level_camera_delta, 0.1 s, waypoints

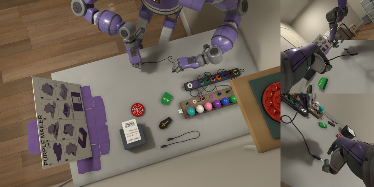R -12 1137 460, 0 100 0, 30 0 -95, 10, tips 18 29 106, 17 65 108, 6 43 74, -10 40 66. L 203 1080 394, -43 88 -21, 89 45 3, 0, tips 15 -36 124, 16 -56 125, 7 -45 63, -11 -43 56. Base. Camera 1181, 1 97 23, 100 -1 0

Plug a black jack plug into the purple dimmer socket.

R504514497500492499501t500500500i500500499m500501499r500501499 L503501503500500500501t502483494i503515494m500500500r500500500 B500500500
